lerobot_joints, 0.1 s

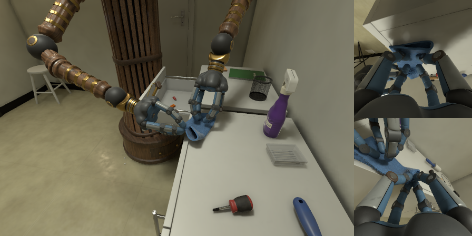R joints 73 51 -112 91 70 5 71, 807 -239 843, 85 49 -19, 49 -87 -3, 2, tips 0 -15 179, 14 0 180, -1 6 182, -13 1 179. L joints 13 89 -125 78 91 -22 -37, 795 -124 832, 28 -48 -83, 32 86 -40, 28, tips 0 24 179, 24 0 179, 0 -24 179, -24 0 179. Torso joints 352. Camera 1188 -504 1223, -67 45 -59, 56 83 -1
{"right_j1.pos": 73.1, "right_j2.pos": 51.5, "right_j3.pos": -111.6, "right_j4.pos": 91.5, "right_j5.pos": 70.2, "right_j6.pos": 5.3, "right_j7.pos": 70.8, "right_grip.pos": 1, "right_thumb_x.pos": 0.0, "right_thumb_y.pos": -15.3, "right_thumb_z.pos": 178.5, "right_index_x.pos": 13.8, "right_index_y.pos": -0.2, "right_index_z.pos": 179.6, "right_middle_x.pos": -1.4, "right_middle_y.pos": 6.2, "right_middle_z.pos": 182.0, "right_ring_x.pos": -12.6, "right_ring_y.pos": 0.7, "right_ring_z.pos": 179.2, "left_j1.pos": 12.8, "left_j2.pos": 88.8, "left_j3.pos": -124.6, "left_j4.pos": 78.3, "left_j5.pos": 90.9, "left_j6.pos": -22.0, "left_j7.pos": -36.5, "left_grip.pos": 15, "left_thumb_x.pos": 0.0, "left_thumb_y.pos": 24.0, "left_thumb_z.pos": 178.6, "left_index_x.pos": 23.7, "left_index_y.pos": 0.4, "left_index_z.pos": 178.9, "left_middle_x.pos": 0.4, "left_middle_y.pos": -23.9, "left_middle_z.pos": 179.4, "left_ring_x.pos": -24.4, "left_ring_y.pos": 0.3, "left_ring_z.pos": 179.0, "t1.pos": 352.1}

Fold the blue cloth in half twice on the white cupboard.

{"right_j1.pos": 74.0, "right_j2.pos": 50.2, "right_j3.pos": -110.5, "right_j4.pos": 92.3, "right_j5.pos": 67.7, "right_j6.pos": 3.4, "right_j7.pos": 66.7, "right_grip.pos": 0, "right_thumb_x.pos": 0.0, "right_thumb_y.pos": 15.3, "right_thumb_z.pos": 156.7, "right_index_x.pos": -31.0, "right_index_y.pos": 0.2, "right_index_z.pos": 142.0, "right_middle_x.pos": 0.2, "right_middle_y.pos": -44.2, "right_middle_z.pos": 139.5, "right_ring_x.pos": 30.5, "right_ring_y.pos": 0.2, "right_ring_z.pos": 142.3, "left_j1.pos": 12.7, "left_j2.pos": 88.7, "left_j3.pos": -124.5, "left_j4.pos": 78.2, "left_j5.pos": 90.9, "left_j6.pos": -22.0, "left_j7.pos": -36.6, "left_grip.pos": 15, "left_thumb_x.pos": 0.0, "left_thumb_y.pos": 25.6, "left_thumb_z.pos": 179.7, "left_index_x.pos": 24.9, "left_index_y.pos": 1.1, "left_index_z.pos": 179.2, "left_middle_x.pos": 0.3, "left_middle_y.pos": -24.3, "left_middle_z.pos": 179.5, "left_ring_x.pos": -24.3, "left_ring_y.pos": 0.3, "left_ring_z.pos": 179.0, "t1.pos": 352.2}
